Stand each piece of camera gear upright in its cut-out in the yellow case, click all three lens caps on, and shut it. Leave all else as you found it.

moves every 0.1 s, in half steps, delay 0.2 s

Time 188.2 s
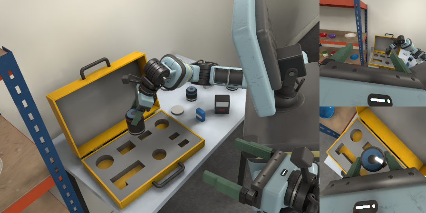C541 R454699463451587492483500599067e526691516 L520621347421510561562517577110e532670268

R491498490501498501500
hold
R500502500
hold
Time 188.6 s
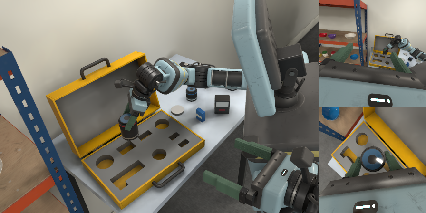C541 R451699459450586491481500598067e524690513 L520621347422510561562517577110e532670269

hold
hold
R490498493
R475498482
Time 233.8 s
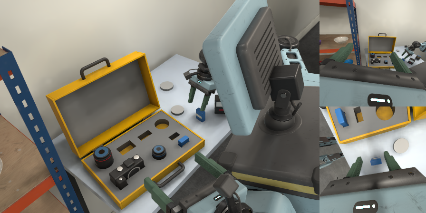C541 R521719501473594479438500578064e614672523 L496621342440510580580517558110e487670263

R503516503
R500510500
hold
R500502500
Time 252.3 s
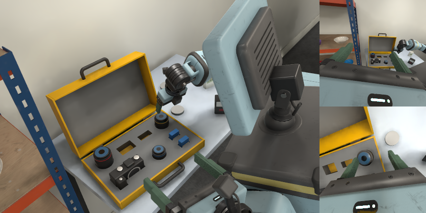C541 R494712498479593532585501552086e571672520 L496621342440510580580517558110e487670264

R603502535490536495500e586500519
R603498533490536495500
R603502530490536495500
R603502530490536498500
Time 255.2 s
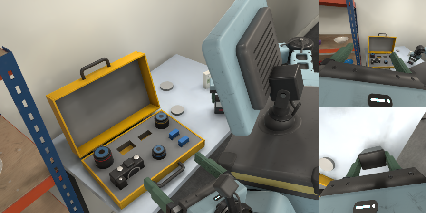C541 R549728515502598520599501489065e624673520 L496621342440510580580517558110e487670263

R500502500500500500490
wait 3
R500490500
R499474499
R493446495
R484424488500496500500
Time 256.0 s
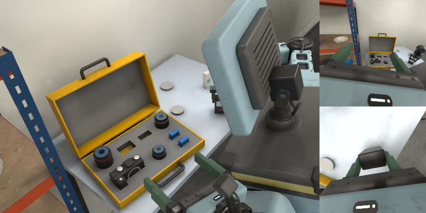C541 R549725515502598520599501488065e624673520 L496621342440510580580517558110e487670263

R466418474500492500500e451484512
R448426458500488500500e431480517
R431448446500484500500e409488516
R423472437500480500500e398498513
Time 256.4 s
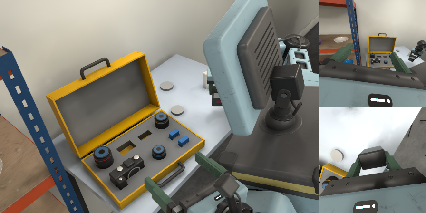C541 R542709510500598520600501494065e614669523 L497621342440510580580517558110e487670263

R418486434500480500500e394494505
R416496433500480500500e394482497
R416498433501478501500e400470489
R418500431500478500500e402468482
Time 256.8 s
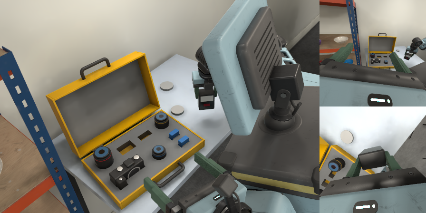C541 R525705496498598520600500509065e591667524 L496621342440510580580517558110e487670263

R416498433499480501500e403478475
R416498433499480501500e404490469
R418500434501478501500e407494464
R418502434501478501500e410496458
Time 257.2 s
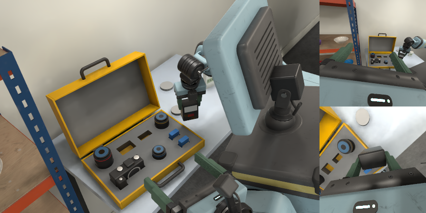C541 R507705481495598519597501525065e569663519 L496621342440510580580517558110e487670263

R413498438499478501500e416494453
R410498444500480500500
R404498452500480500500
R401500460500478500500
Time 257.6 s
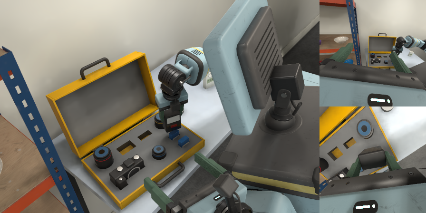C541 R488705468492598518592500540065e550661508 L496621342440510580580517558110e487670263

R399500470499478501500
R396500479500478503500
R397504486501480501500
R401512490501480501500
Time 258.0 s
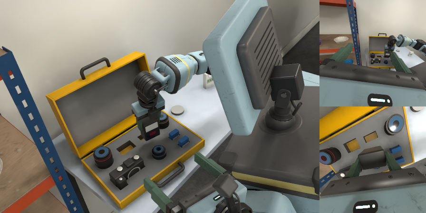C541 R466705461489598516584500554065e535661495 L496621342440510580580517558110e487670263

R417524492499484501500
R438534497499488501500
R463536501501492501500
R484532501
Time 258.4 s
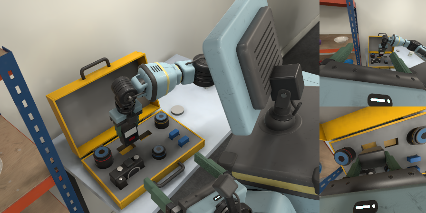C541 R448710458487598514577501564065e525664481 L496621342440510580580517558110e487670263

R496522501
R500512503
R500506503
hold
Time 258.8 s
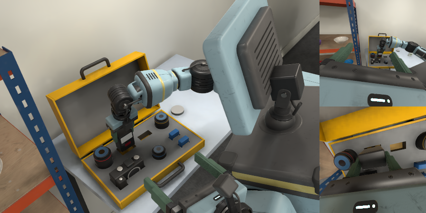C541 R445716459486598515576500565065e524666480 L496621342440510580580517558110e487670263

R500500500
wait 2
R501504499
R501508499
R500512500
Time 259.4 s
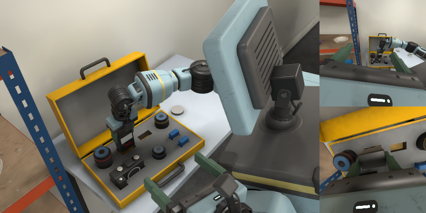C541 R445716459486598515576501565065e524667480 L496621342440510580580517558110e487670264

R500514500
R500518500
R500522500
R500526500
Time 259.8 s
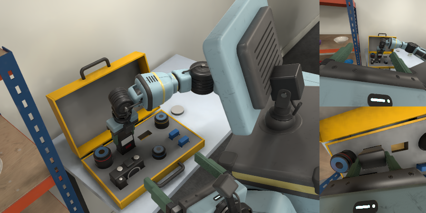C541 R445720458486598515576500565065e524669480 L496621342440510580580517558110e487670264

R500526500
R500516500
R500508500
hold
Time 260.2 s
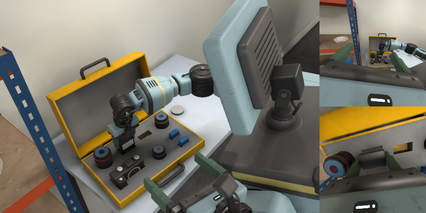C541 R445725459487598515576500565065e524671480 L496621342440510580580517558110e487670264

hold
hold
R501500499500498500510
R501500499500498500508
hold
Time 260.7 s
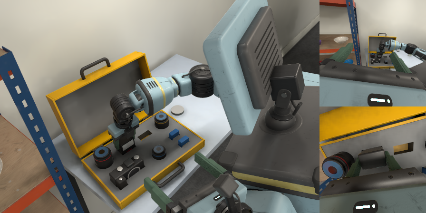C541 R445726459486598515576501565065e524672480 L496621342440510580580517558110e487670264

hold
R500494500
R500482500
R501458501
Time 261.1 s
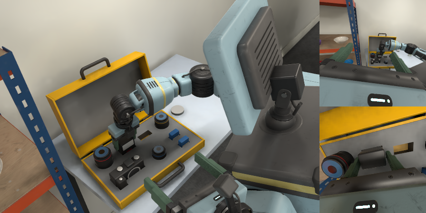C541 R446725458486598515575501566073e524671480 L496621342440510580580517558110e487670264

R503432506500502500500
R517428522
R542448548501502501500
R562474571501504501504
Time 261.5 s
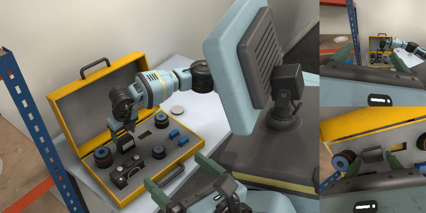C541 R447713460486598515576501565073e526665482 L496621342440510580580517558110e487670264

R572490581501504501500
R573498582501504501500
R572500581503502500500
R572500581503502500500
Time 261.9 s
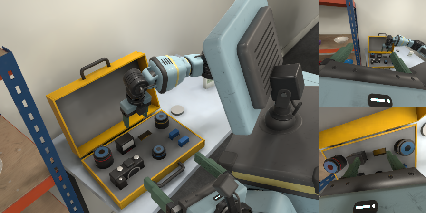C541 R462709477485597517577501563077e540664500 L496621342440510580580517558110e487670264

R572500581503504500500
R572500581501504501500
R572500581501504501500e586498549
R572500581503504500500e587496542
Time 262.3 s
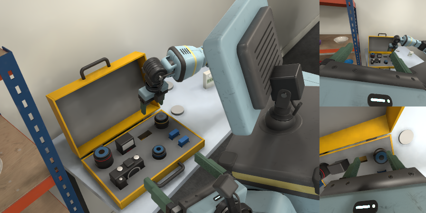C541 R477709494484597519579501561077e557665513 L496621342440510580580517558110e487670264

R572500581503504500500
R572498581503504503500
R572502581
R573500582503504500500
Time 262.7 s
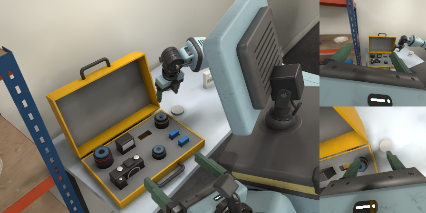C541 R493709512483596521581501559077e576665521 L496621342440510580580517558110e487670263

R572500581503504500500
R572500581503504503500
R572500581503504503500
R572500581503504500500
